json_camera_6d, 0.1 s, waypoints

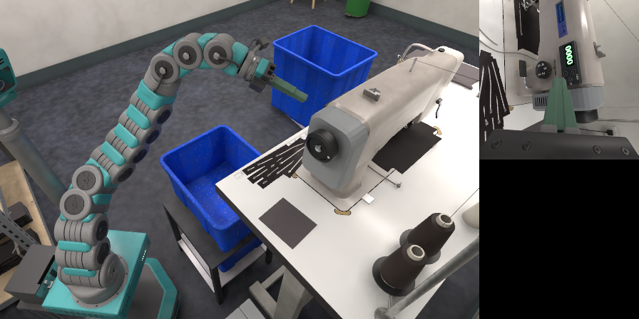R 159 -160 757, 88 45 15, 21 -9 -97, 0. Camera 1456, -2 -67 -74
{"arm": {"position": [0.159, -0.160, 0.757], "rotation": [0.425, -0.887, 0.178, 0.213, -0.093, -0.973], "gripper": 0.000}}

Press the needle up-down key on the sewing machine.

{"arm": {"position": [0.197, -0.147, 0.769], "rotation": [0.421, -0.890, 0.177, 0.213, -0.093, -0.973], "gripper": 0.000}}
